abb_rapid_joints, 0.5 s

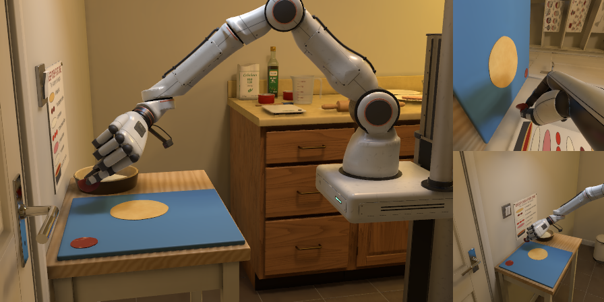R joints 11 38 92 -80 -63 8, 807 60 91, 81 16 -57, -20 98 0, 0, tips 22 57 178, 23 78 180, 9 63 91, -14 59 81, -31 59 73. Torso joints 507. Base. Camera 631 1332 451, -12 -96 -23, -99 13 -1
MoveAbsJ [10.8,37.6,92.2,-80.4,-63.5,8.5], vmax, fine, tool0;
g_MoveTo 0.0;
Set_thumb [21.8,56.5,177.6];
Set_index [23.1,77.7,179.6];
Set_middle [9.2,62.5,90.5];
Set_ring [-14.2,59.2,80.7];
Set_little [-30.9,58.9,72.9];
Set_torso [506.8];
Set_base [0.0,0.0,0.0];

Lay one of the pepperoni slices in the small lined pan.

MoveAbsJ [21.3,41.3,85.7,-83.8,-71.3,12.8], vmax, fine, tool0;
Set_thumb [23.0,76.0,171.2];
Set_index [26.4,58.2,172.5];
Set_middle [9.2,64.0,89.3];
Set_ring [-14.3,61.6,79.4];
Set_little [-30.5,59.1,72.3];
Set_base [-0.1,0.2,0.0];
